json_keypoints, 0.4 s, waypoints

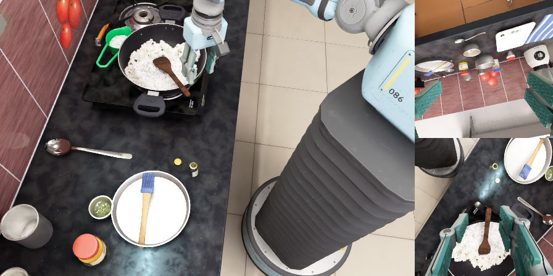R 316 -400 331, 11 2 -99, 98 -15 11, 50. L 528 237 223, 61 -62 -50, 78 59 21, 120. Camera 662 38 999, -32 -36 -88, -79 61 4
{"right": {"points": [302.0, -402.2, 449.9, 281.3, -394.6, 326.9, 349.8, -405.1, 334.5]}, "left": {"points": [454.5, 311.4, 283.1, 582.0, 279.0, 238.3, 473.4, 195.8, 208.5]}}

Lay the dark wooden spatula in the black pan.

{"done": true}
